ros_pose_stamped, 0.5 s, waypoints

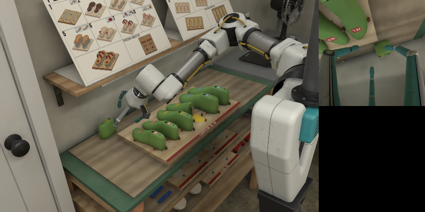R 675 -33 103, 60 -3 -80, 60 68 42, 92, tips 0 -52 199, 45 26 199, -45 26 199. Base. Camera -147 606 785, 59 -61 -53, -74 -67 -5
pose: {position: {x: 0.6753, y: -0.0332, z: 0.1026}, orientation: {x: 0.385, y: 0.867, z: 0.113, w: 0.296}}
gripper: {position: 0.0920}
thumb: {thumb_x: 0.0000, thumb_y: -0.0524, thumb_z: 0.1989}
index: {index_x: 0.0453, index_y: 0.0262, index_z: 0.1993}
middle: {middle_x: -0.0454, middle_y: 0.0264, middle_z: 0.1994}
base: {forward: 0.0000, left: 0.0000, turn_left: 0.000}

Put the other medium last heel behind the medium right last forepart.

pose: {position: {x: 0.7068, y: 0.0166, z: 0.0917}, orientation: {x: 0.245, y: 0.904, z: 0.078, w: 0.342}}
gripper: {position: 0.0924}
thumb: {thumb_x: 0.0000, thumb_y: -0.0526, thumb_z: 0.1989}
index: {index_x: 0.0454, index_y: 0.0266, index_z: 0.1993}
middle: {middle_x: -0.0456, middle_y: 0.0266, middle_z: 0.1994}
base: {forward: 0.0000, left: 0.0001, turn_left: 0.000}
